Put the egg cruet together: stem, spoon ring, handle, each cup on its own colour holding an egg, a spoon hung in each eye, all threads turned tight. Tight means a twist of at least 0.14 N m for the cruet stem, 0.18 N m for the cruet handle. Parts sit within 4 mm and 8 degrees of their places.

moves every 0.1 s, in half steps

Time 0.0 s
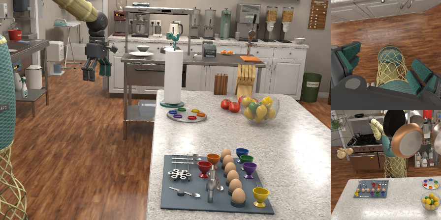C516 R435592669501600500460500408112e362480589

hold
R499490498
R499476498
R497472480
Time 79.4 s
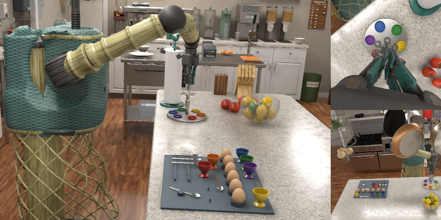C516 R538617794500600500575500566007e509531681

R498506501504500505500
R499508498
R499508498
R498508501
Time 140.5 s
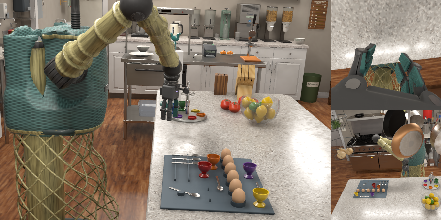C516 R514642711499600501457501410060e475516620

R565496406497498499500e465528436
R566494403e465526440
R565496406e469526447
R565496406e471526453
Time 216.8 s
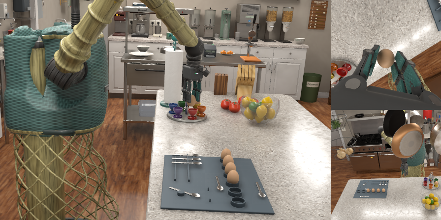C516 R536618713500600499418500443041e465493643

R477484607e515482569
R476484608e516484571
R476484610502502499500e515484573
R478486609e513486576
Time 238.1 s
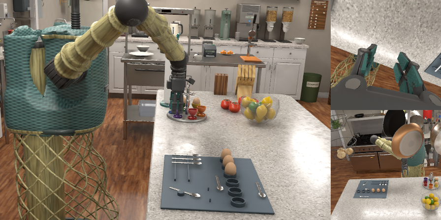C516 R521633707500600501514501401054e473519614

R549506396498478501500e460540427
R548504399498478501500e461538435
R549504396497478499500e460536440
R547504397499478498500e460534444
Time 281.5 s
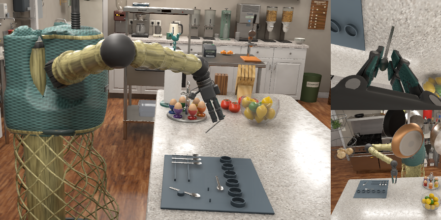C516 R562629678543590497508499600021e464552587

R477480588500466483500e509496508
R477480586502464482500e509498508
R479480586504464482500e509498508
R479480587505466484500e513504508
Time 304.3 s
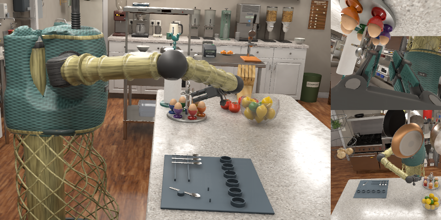C516 R547629752432544559434499425029e509570632

R490508389496496495500e462492433
R491508393494496496500e459488436
R492508391494496496500e458486438
R491506393496496495500e459492442
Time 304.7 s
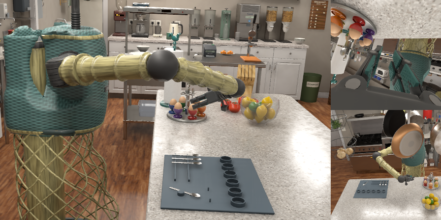C516 R545631731433548556435499424029e500568618

R490508391494496496500e457494443
R490508391494496496500e456494445
R492506391494496494500e455492448
R492508391496496493500e456494452
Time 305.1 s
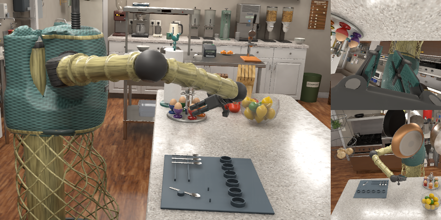C516 R543633704434553553437499422029e490566605

R491508393496496495500e457496455
R491508393494496496500e455498456
R492508391494496494500e453498457
R491506393494496494500e454502459
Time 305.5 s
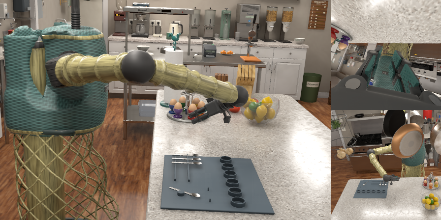C516 R541635681435557550438500421029e479566594

R491506393494496496500
R493508393496496495500
R492508391496496495500e457504466
R492508391494496496500e457506468
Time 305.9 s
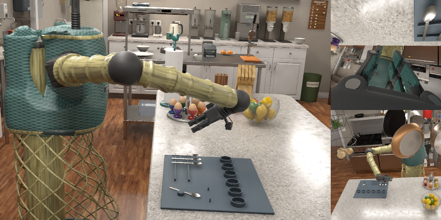C516 R539636657437561547440500420029e469566586

R493508393494496494500e461506471
R493508393496496493500e461504473
R491506393496496495500e464506476
R490506391494496496500e465506478
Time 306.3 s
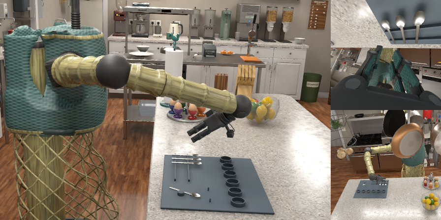C516 R537638633438565544442500419029e460568580

R493508393494496494500e468504481
R492508391494496494500e471506483
R491506393494496496500e476508485
R493506393496496493500e480494490
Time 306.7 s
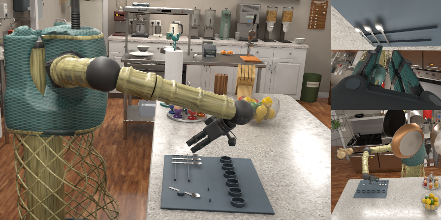C516 R535639610440569541443500418029e454570576

R493508393496496493500e490470501
R493508393494496494500e498464507
R493504394494496494500e503466509
R493504393494496494500e501484504
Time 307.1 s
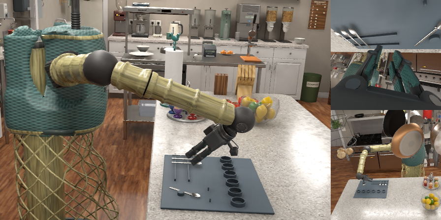C516 R533641586443573538445500417029e452564576

R493506393496496493500e506490504
R491512400496496495500e511490509
R494512413494496496500
R498520444
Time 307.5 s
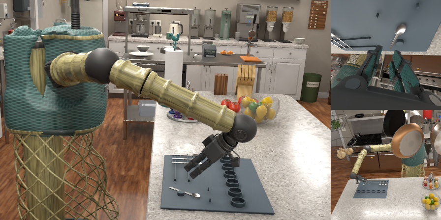C516 R532644564445576536447501416029e454563577

R500526475
R500520494
R500506500497500499500
hold
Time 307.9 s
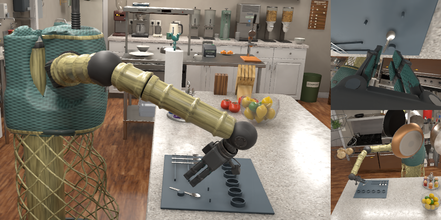C516 R531648561445576534447500415029e455565578

hold
hold
hold
R501498504
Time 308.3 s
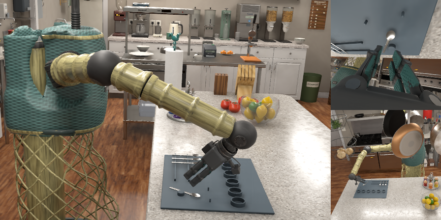C516 R531648561446577534447500415029e455565577

hold
hold
hold
hold
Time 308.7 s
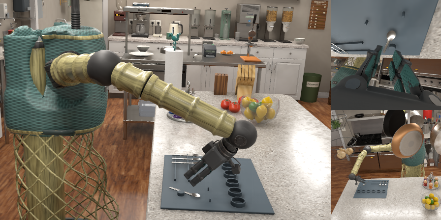C516 R532648561446577534447500415029e455564578

R499510503
R499524504500502500500
R499538504
R499546503
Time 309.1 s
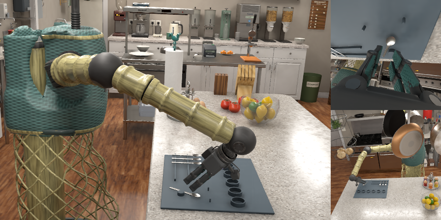C516 R532654562446576535446500416029e456566578

R498538501
R500524500
R498510501
R499502503
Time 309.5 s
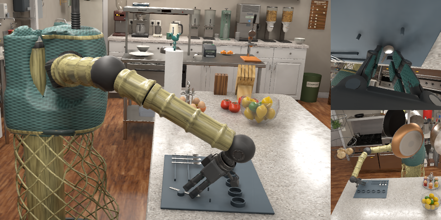C516 R532659561446576535446500416029e458569578

hold
hold
R500498500500500500484
hold
hold
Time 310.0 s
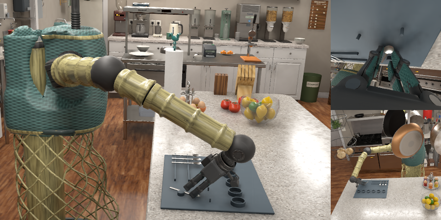C516 R532659561446577535446500416022e458569578

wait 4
R499498503
hold
hold
R498482505e487498494
R498466511499500498500
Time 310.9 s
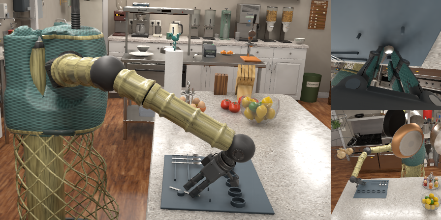C516 R531658562446576535446500416022e457569578

R498460537497496492500
R496464569494492489500
R496468592490490484500
R496472605490490482500e449464486
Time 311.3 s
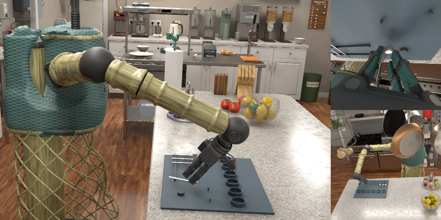C516 R531651574451582528451500413022e448560575

R497474609492490482500e456474488
R497476609492488482500e461474492
R496476607492488482500e472474497
R494478606494488481500e478476499
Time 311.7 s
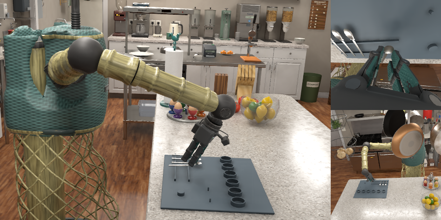C516 R530645597461590517459499409022e440554574

R494478606494490481500e484476501
R495476609494490481500e489474504
R496474607495488480500e496476508
R496476607495488480500e501474510
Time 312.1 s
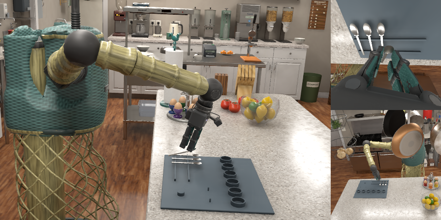C516 R529641620473596509467499406022e438548575

R496476607495488480500e507472514
R497476609495488479500e513468519
R497476609495488479500e515466520
R495476609497488480500e521466524
